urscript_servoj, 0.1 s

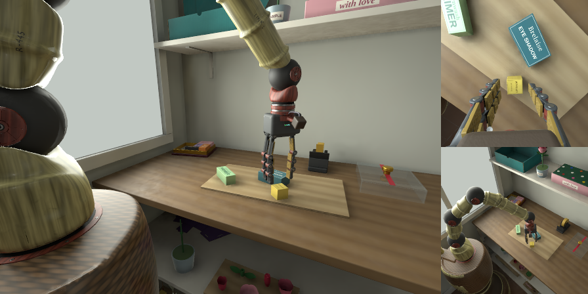R joints 58 14 30 94 0 42 -80, 325 -471 82, 1 0 -100, 37 -93 1, 58. Torso joints 156. Base. Camera -268 -357 330, 96 10 -27, 9 -100 -2
servoj([1.0142, 0.2463, 0.5163, 1.6344, 0.0053, 0.7336, -1.3955])
rq_move(142)
set_torso([0.156])
set_base([0.000, 0.000, 0.0000])

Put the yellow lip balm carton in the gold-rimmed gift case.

servoj([1.0135, 0.2655, 0.5276, 1.6275, 0.0052, 0.7095, -1.3947])
set_base([0.000, 0.000, 0.0001])
